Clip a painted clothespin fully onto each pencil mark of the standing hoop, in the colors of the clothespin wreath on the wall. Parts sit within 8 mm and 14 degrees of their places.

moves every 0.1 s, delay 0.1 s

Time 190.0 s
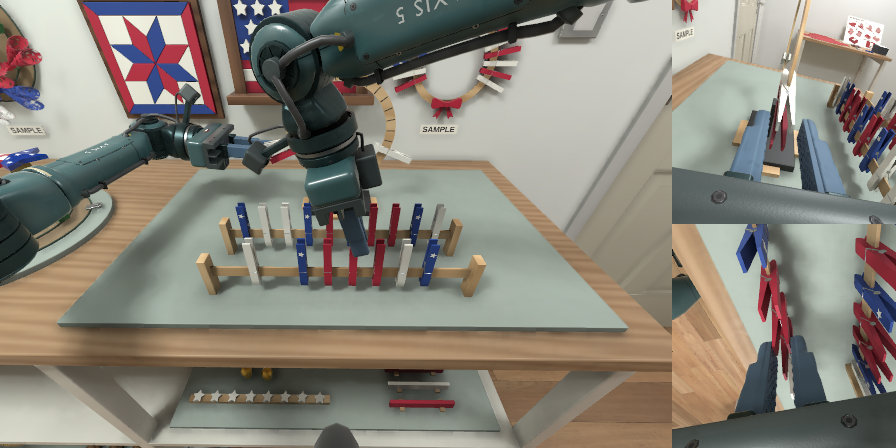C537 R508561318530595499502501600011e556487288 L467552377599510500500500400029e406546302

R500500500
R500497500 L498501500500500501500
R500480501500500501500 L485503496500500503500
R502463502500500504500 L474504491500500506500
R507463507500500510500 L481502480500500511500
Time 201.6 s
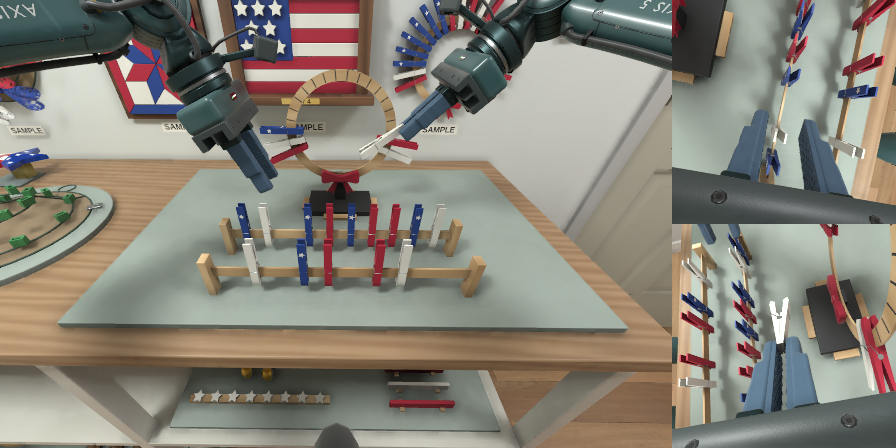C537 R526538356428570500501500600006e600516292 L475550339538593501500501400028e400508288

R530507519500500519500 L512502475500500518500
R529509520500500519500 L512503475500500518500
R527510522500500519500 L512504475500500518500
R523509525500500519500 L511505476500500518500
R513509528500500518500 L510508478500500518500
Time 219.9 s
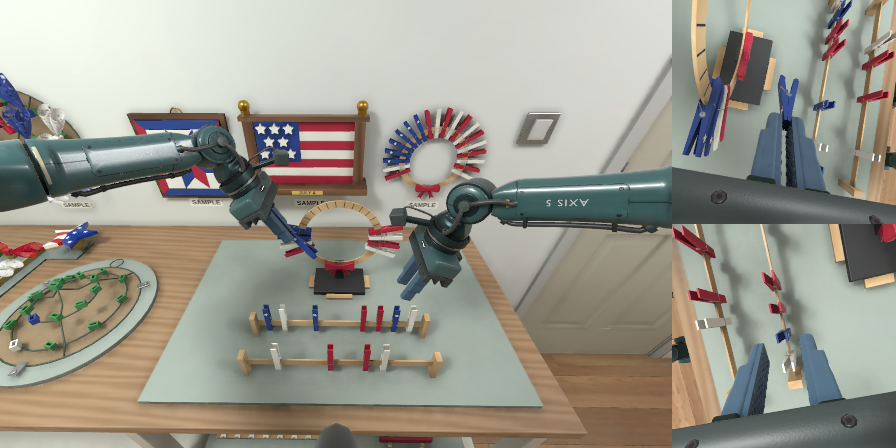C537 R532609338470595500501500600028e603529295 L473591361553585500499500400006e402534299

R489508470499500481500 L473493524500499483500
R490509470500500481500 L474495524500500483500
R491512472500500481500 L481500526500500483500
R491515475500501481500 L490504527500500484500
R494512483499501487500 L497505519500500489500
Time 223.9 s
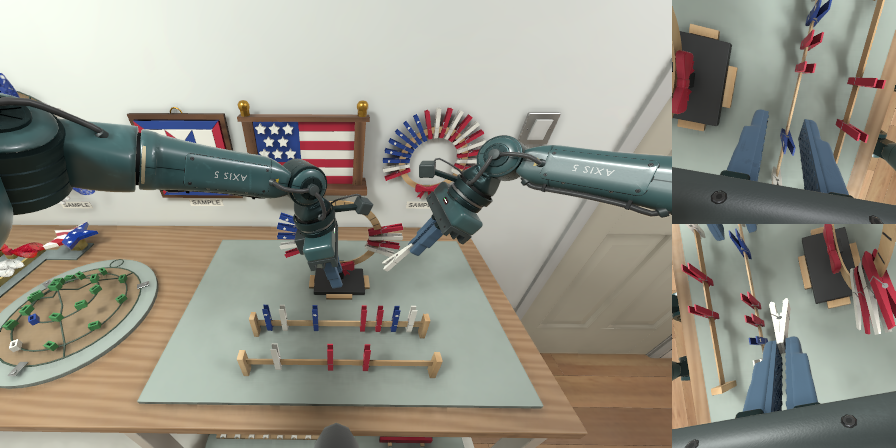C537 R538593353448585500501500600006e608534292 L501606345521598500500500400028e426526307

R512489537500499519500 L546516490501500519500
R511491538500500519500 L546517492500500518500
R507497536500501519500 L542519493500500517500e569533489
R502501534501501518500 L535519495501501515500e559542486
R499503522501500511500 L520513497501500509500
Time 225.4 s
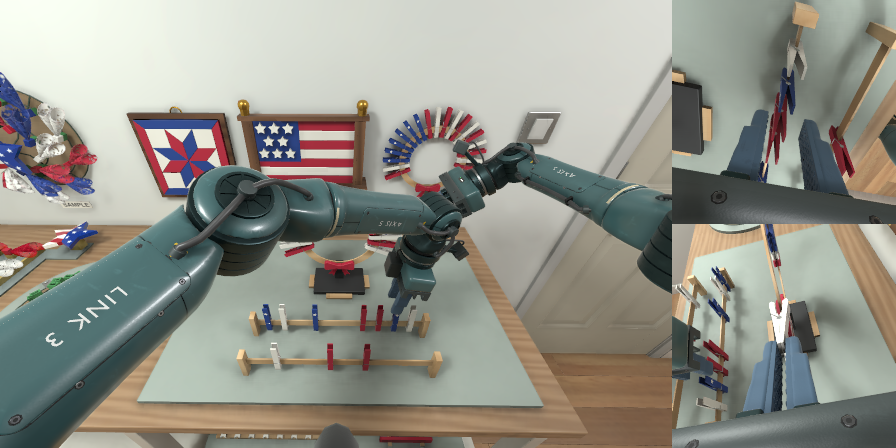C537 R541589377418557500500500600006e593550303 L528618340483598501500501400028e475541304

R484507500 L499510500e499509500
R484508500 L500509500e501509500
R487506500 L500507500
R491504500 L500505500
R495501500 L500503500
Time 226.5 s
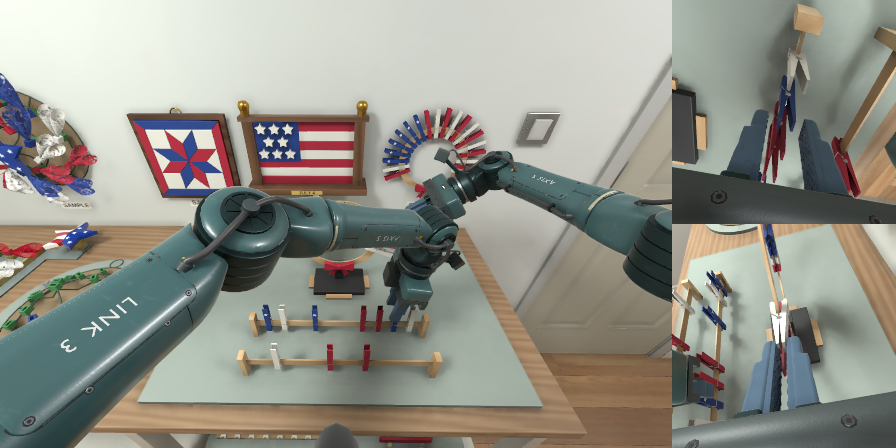C537 R533593377418557501501500600014e591552304 L527623340483598501501501400025e475546304

hold
L500501500
hold
L500492500
L500473500
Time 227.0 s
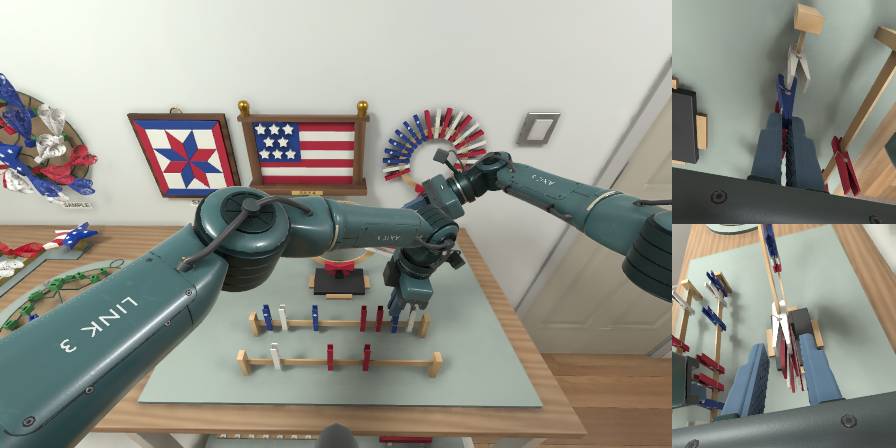C537 R533594377418557500501500600028e591552304 L528623340483598501501501400006e475546304

R506497497500500499500 L496458502500500496500
R519493492500500496500 L489453503500500491500
R521495485500500491500 L481455506500500487500
R508505475500499486500 L473460509499500486500
R493512468500499483500 L466467511499501486500
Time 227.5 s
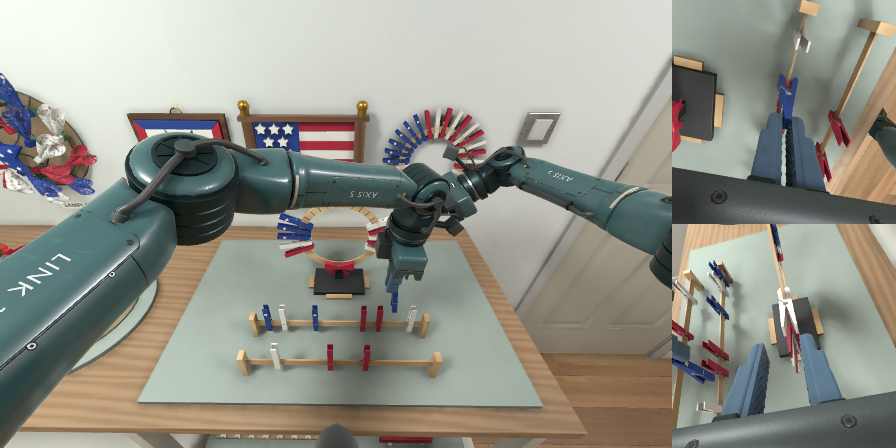C537 R539592373421562501501500600028e597548301 L523604341494600502501502400006e461533308

R487515465500500481500 L462472513499500486500
R485514466500500481500 L460475514499500486500
R485513466500500481500e502475497 L459479515499500486500e444498494
R485513465499500481500e496473500 L458482517500500486500e447501491
R484513465499500482500e490475504 L458483518500500486500
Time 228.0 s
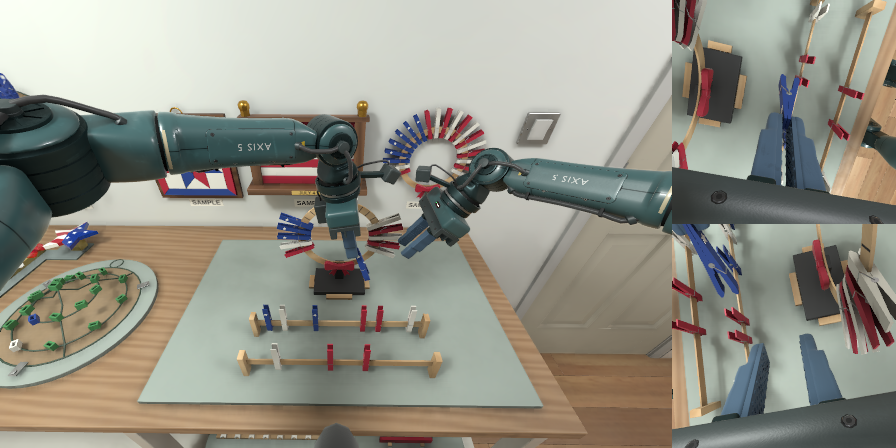C537 R533599356446584501500500600028e604538295 L503589348520598501500501400006e429527308

R484513465499500482500 L458485519499500486500
R484514465499500481500 L458487521499500486500
R484514465499500481500 L457489523500500486500
R484513465499501482500 L458491524500500486500
R484514466499501482500 L460493527500500486500
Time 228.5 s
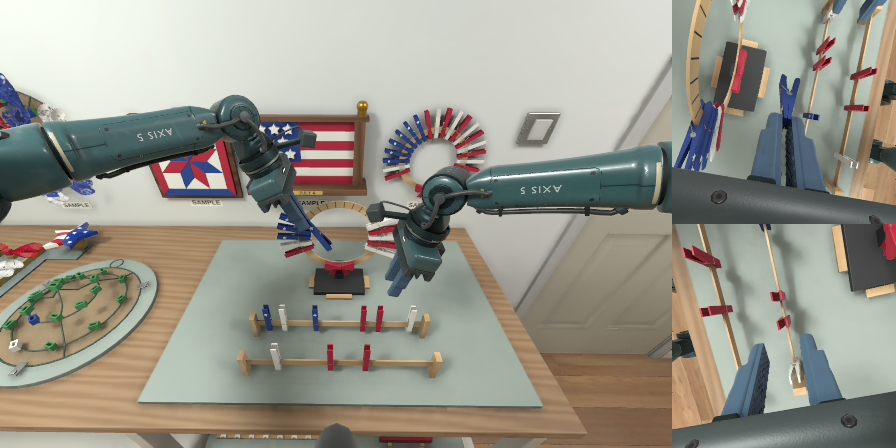C537 R525606337478597500500500600028e595525299 L481581358544590501500501400006e406533302

R485515466499500481500e455483514 L462495530500500486500
R486517468500500482500 L469499533500500487500
R487519471500500482500 L481504535500500488500
R490517478499500486500 L493506528500500491500
R495510489499500493500 L499504514500500495500
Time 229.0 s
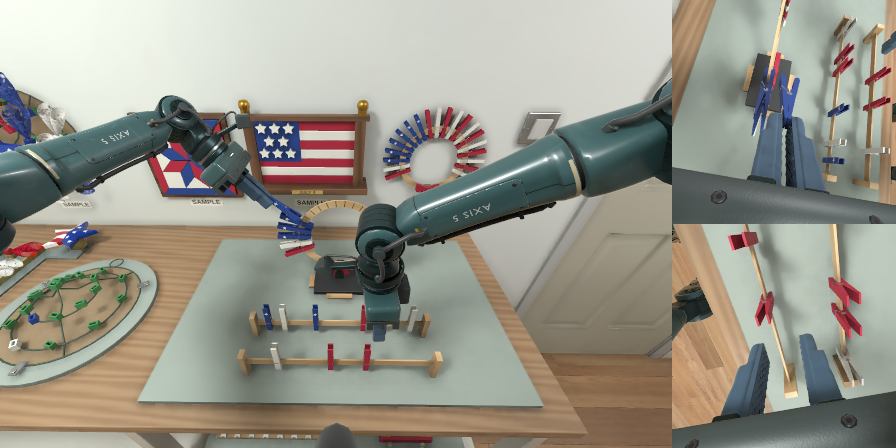C537 R518614320511599500501500600028e572518306 L463579374565576500500500400006e406542302

L501501504
hold
hold
R500504501 L503503500
R500509501 L507505500
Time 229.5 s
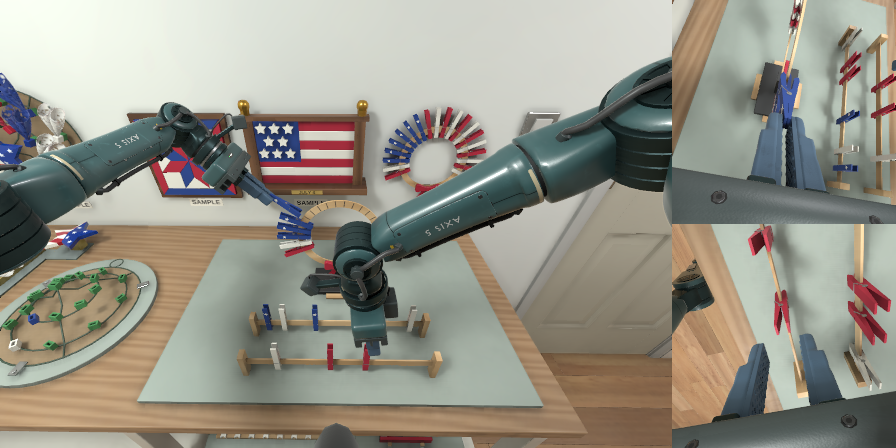C537 R517617317518598499501501600028e566519307 L463580378569573500500500400006e409544304

R500511500 L511508500
R500510500 L514510500
R500509500 L515511500
R500508501 L514510499
R500506500 L509507500
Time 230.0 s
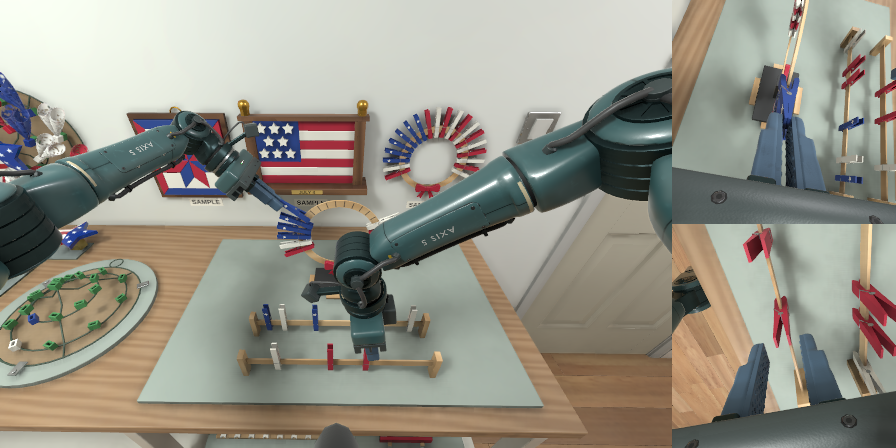C537 R517622317518598499501501600028e565522308 L468585378569573500500500400006e412546305

R500504500 L505503500
L502501500
hold
hold
R500500500500500500472 L502501500500500500522
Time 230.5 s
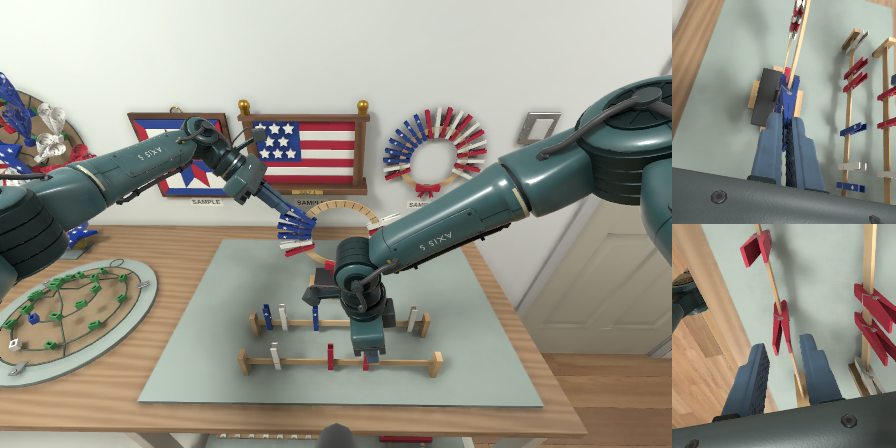C537 R517623317518598499501501600028e565523309 L471586378569573500500500400006e412546305

hold
hold
hold
hold
hold
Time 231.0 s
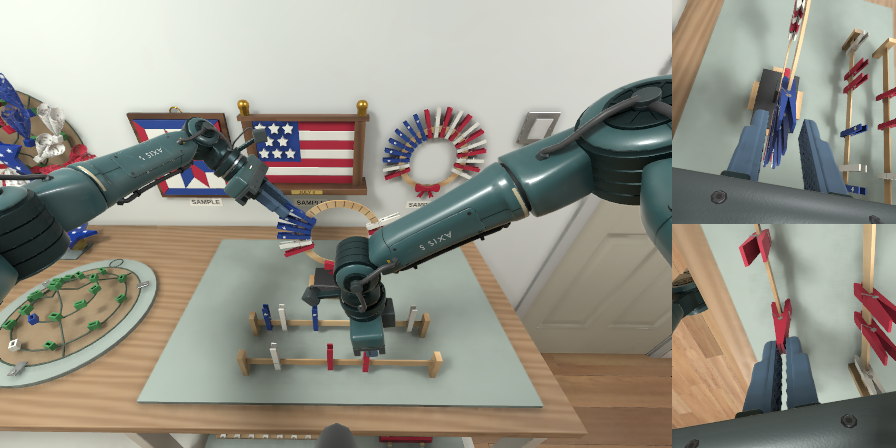C537 R517623317518598499501501600006e565523309 L471587378569573500500500400028e412547305

R501497500 L498498499
R501480500 L488492496500500503500
R502462503501500502500 L479488491500500506500
R508458514501500509500 L485495480500500510500e478484489
R515464527500500515500 L497508470500500515500e478484489
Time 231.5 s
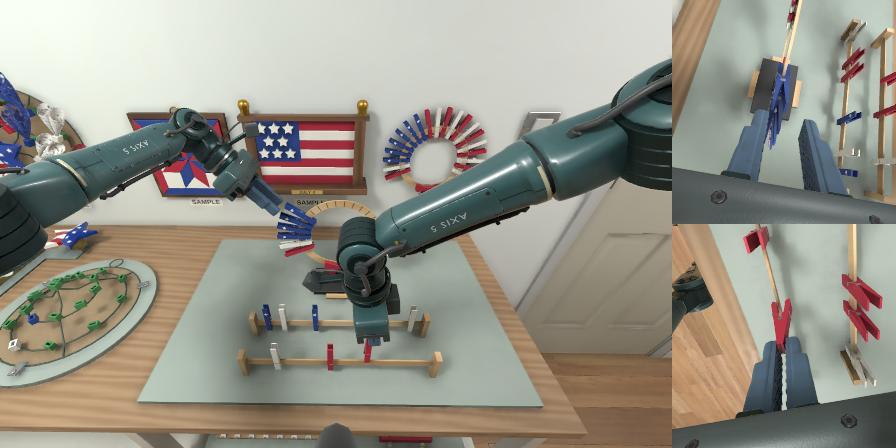C537 R517613318515599500501500600006e568518307 L466583375564577501501500400028e409544304

R520470536500500518500 L508517469500500517500e486485492
R521474539500500518500 L511519471500500517500
R520476540500500518500 L512521472500500517500
R520476540500500518500 L514521473500500518500
R520477541501500518500 L516522474500501518500
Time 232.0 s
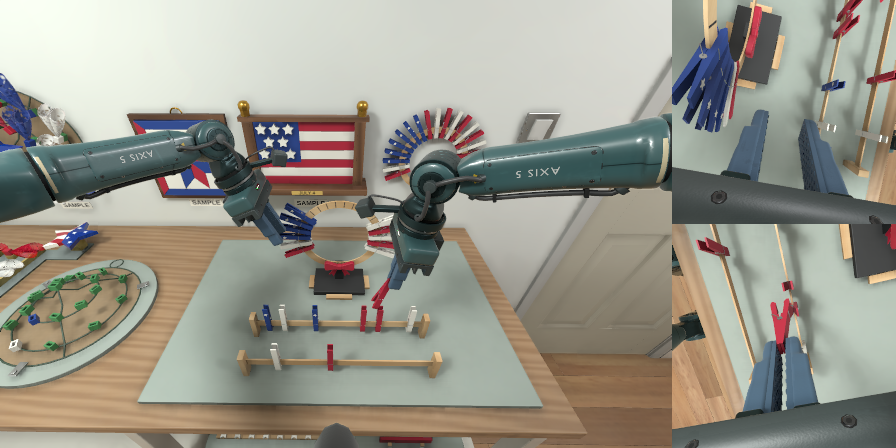C537 R527598337482598499501501600006e593520299 L470593359538593501501501400028e402537300

R519478541501499518500 L516522475501500517500
R518479542500499518500 L516523476501500517500
R516479542500500519500e503517502 L517524478500500517500
R515480543500500519500 L517525479500500518500
R513481543501500518500 L516526480500500517500
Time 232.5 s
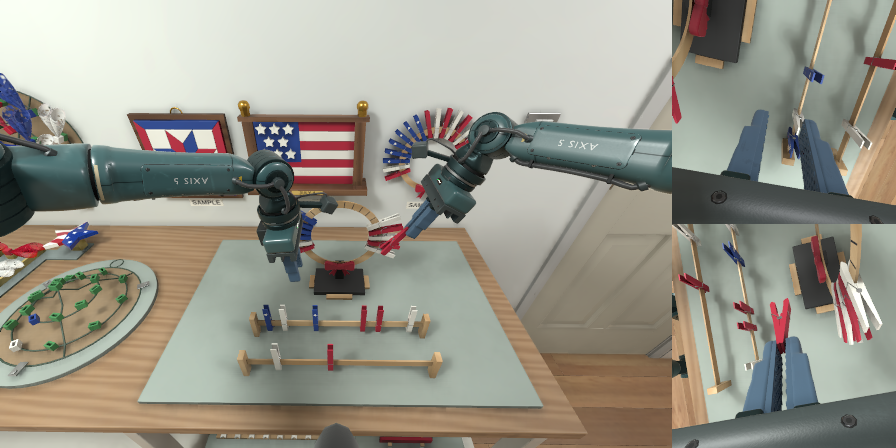C537 R536587360450586499500501600006e602530296 L479605347507600502500502400028e413532305

R506486541501500517500 L514527484500500517500
R500491537500500515500 L511527488500500515500
R498496523500500509500 L507517493500500509500
L502506497
hold
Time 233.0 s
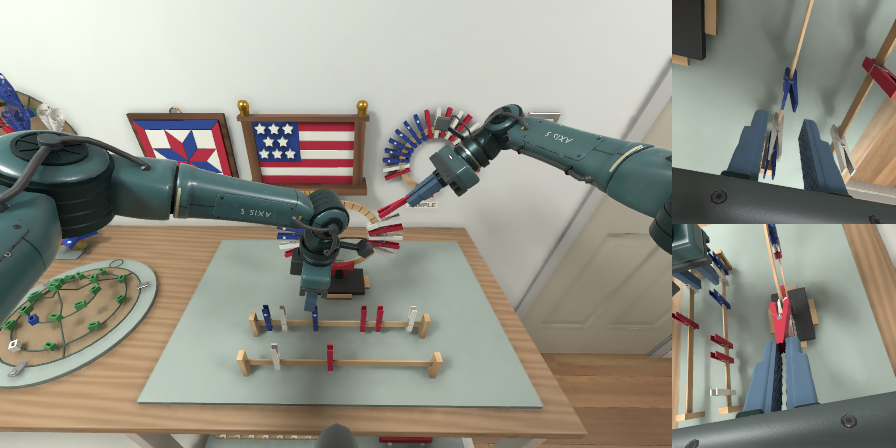C537 R538581376430572499499501600006e591539303 L485617340483598502500502400028e431534309

L500499499500500500500
R501501501 L500500500
R499503501 L500504500
R495506500 L500509499499500500500
R490508499 L500511499
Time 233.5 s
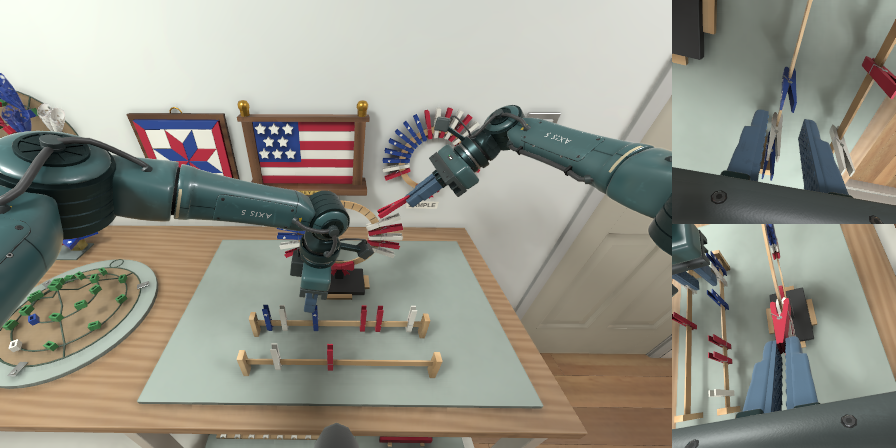C537 R538582377431572499500500600006e591539304 L485618340482598501500502400028e431535310

R487510500 L500510499
R486511500 L500509500
R487510500 L500508500
R490506500 L500506500
R494503500 L500504500
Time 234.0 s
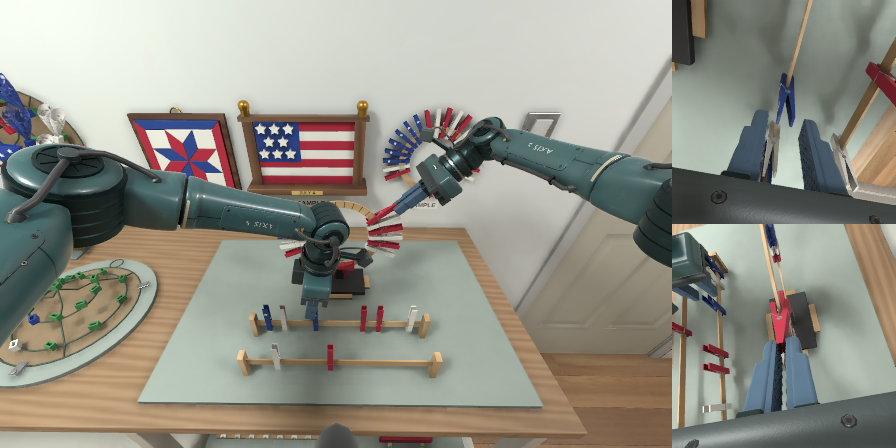C537 R531587377431572499500501600006e589542305 L485623340482598501500501400028e432538310

R498502500
hold
R500501500500500500522 L500500500500500500472
hold
hold
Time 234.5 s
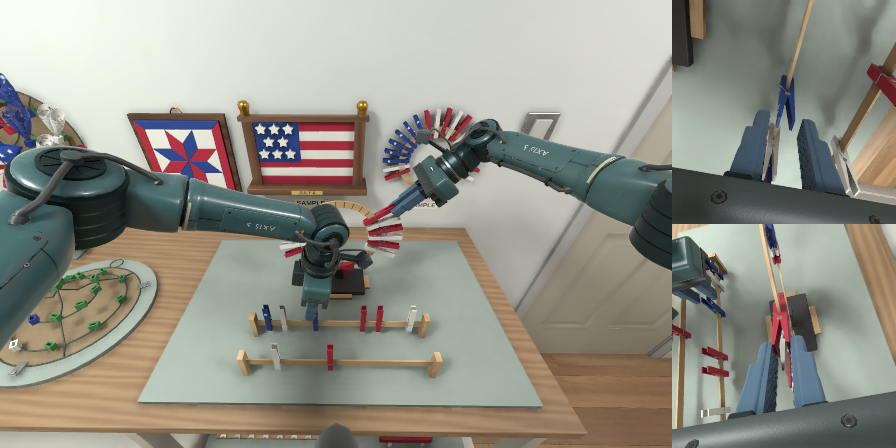C537 R530587377430572499500500600017e589542305 L485623340482598501500501400021e432538310

hold
hold
hold
R502498499 L500497500
R510490491500500497500 L500481500
R516484481500500494500 L499464502500500498500e491477496
